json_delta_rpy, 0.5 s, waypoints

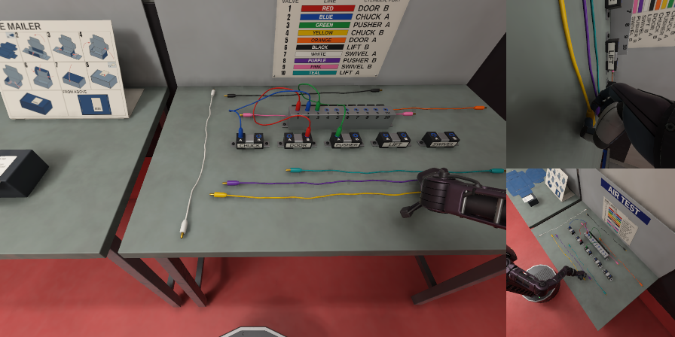R 487 -491 2, -1 -69 -72, 100 -2 0, 3, tips 15 28 90, 16 50 91, 5 37 55, -8 33 50, -17 33 45. Base. Head 0 50. Camera 127 -3 532, 64 0 -77, 0 -100 0

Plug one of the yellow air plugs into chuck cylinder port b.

{"arm": {"position": {"x": 6.3, "y": 20.4, "z": 59.6}, "rotation": {"roll": 8.4, "pitch": 0.2, "yaw": 0.1}, "grip": 0.00, "thumb": {"thumb_x": 1.0, "thumb_y": 6.0, "thumb_z": -2.9}, "index": {"index_x": 1.2, "index_y": -8.1, "index_z": -3.7}, "middle": {"middle_x": 0.0, "middle_y": 1.0, "middle_z": -3.0}, "ring": {"ring_x": 0.1, "ring_y": 1.1, "ring_z": -3.2}, "little": {"little_x": -0.3, "little_y": 1.0, "little_z": -1.9}}, "base": {"forward": -0.2, "left": -0.3, "turn_left": 0.0}, "head": {"pan": 0.1, "tilt": 0.1}}
